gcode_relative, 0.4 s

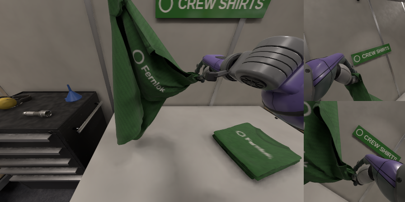R 539 -191 1252, 59 0 -81, 81 1 59, 0, tips 17 55 120, 22 71 126, 5 38 120, -12 53 122. L 556 104 1575, 44 -49 -75, -80 16 -58, 0, tips 13 -42 125, 22 -50 126, 1 -51 126, -13 -47 121. Base. Head 0 32. Camera 152 0 1390, 85 0 -53, 0 -100 0

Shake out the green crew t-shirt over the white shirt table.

T1 G91 G1 X-0.9 Y2.7 Z-6.6 A0.0 B0.3 C0.0 S0.0
T2 G91 G1 X0.2 Y0.1 Z4.8 A-0.7 B0.5 C0.3 S0.0
